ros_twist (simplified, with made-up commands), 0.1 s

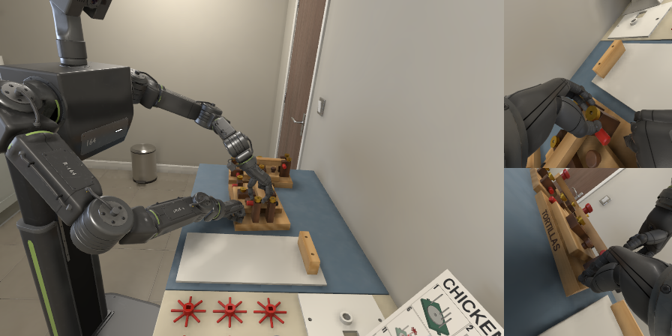R 504 128 899, 41 29 -87, 37 82 44, 0, tips 13 40 103, 20 39 104, 6 41 105, -8 36 47, -18 35 43. L 562 160 982, 0 0 -100, -100 0 0, 27, tips 14 -17 104, 21 -56 105, 4 -56 105, -8 -33 51, -18 -33 46. Base. Camera 671 -680 1469, -16 90 -41, 97 21 10

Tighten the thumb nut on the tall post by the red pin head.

right_twist: {linear: {x: 0.000, y: 0.000, z: 0.000}, angular: {x: 0.00, y: 0.00, z: 0.00}}
right_gripper: {position: 0.000}
right_thumb: {thumb_x: -0.006, thumb_y: -0.038, thumb_z: 0.023}
right_index: {index_x: 0.004, index_y: 0.025, index_z: 0.008}
right_middle: {middle_x: 0.002, middle_y: 0.023, middle_z: 0.007}
right_ring: {ring_x: 0.000, ring_y: 0.000, ring_z: 0.000}
right_little: {little_x: 0.000, little_y: 0.000, little_z: 0.000}
left_twist: {linear: {x: 0.000, y: 0.000, z: 0.000}, angular: {x: 0.00, y: 0.00, z: 0.00}}
left_gripper: {position: 0.036}
left_thumb: {thumb_x: -0.003, thumb_y: -0.020, thumb_z: 0.005}
left_index: {index_x: 0.001, index_y: 0.010, index_z: 0.011}
left_middle: {middle_x: 0.000, middle_y: 0.000, middle_z: 0.000}
left_ring: {ring_x: 0.000, ring_y: 0.000, ring_z: 0.000}
left_little: {little_x: 0.000, little_y: 0.000, little_z: 0.000}
cmd_vel: {linear: {x: 0.000, y: 0.000}, angular: {z: 0.00}}
